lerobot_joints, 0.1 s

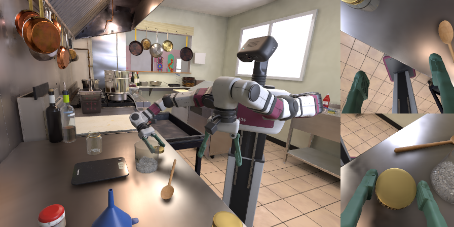R joints -33 77 71 -37 84 -127, 238 -442 44, 22 79 -58, 96 -27 0, 65. L joints 95 -8 26 -161 112 -146, 508 -94 197, 0 0 -100, 0 -100 0, 100. Torso joints 788. Camera 1046 -39 456, -90 -37 -24, -39 92 4
{"right_j1.pos": -33.3, "right_j2.pos": 76.9, "right_j3.pos": 70.7, "right_j4.pos": -36.6, "right_j5.pos": 84.3, "right_j6.pos": -126.6, "right_grip.pos": 65, "left_j1.pos": 95.4, "left_j2.pos": -8.1, "left_j3.pos": 25.7, "left_j4.pos": -160.7, "left_j5.pos": 111.9, "left_j6.pos": -146.0, "left_grip.pos": 100, "t1.pos": 787.6}

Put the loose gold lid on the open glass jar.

{"right_j1.pos": -39.2, "right_j2.pos": 82.8, "right_j3.pos": 70.4, "right_j4.pos": -24.6, "right_j5.pos": 83.7, "right_j6.pos": -126.0, "right_grip.pos": 50, "left_j1.pos": 95.7, "left_j2.pos": -8.1, "left_j3.pos": 25.2, "left_j4.pos": -160.7, "left_j5.pos": 111.6, "left_j6.pos": -146.1, "left_grip.pos": 100, "t1.pos": 787.5}
